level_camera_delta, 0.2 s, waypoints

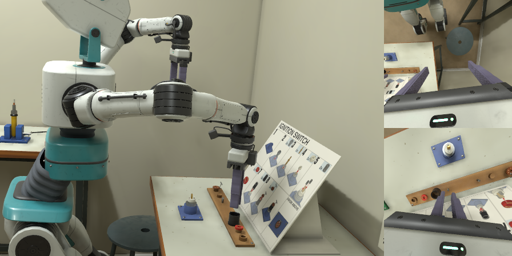R 169 482 1219, 1 100 0, 30 0 95, 21. L -38 244 1674, 0 100 0, -26 0 97, 128. Base. Camera 540, 2 22 98, 100 -8 0

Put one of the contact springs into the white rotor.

R500507500 B500500500
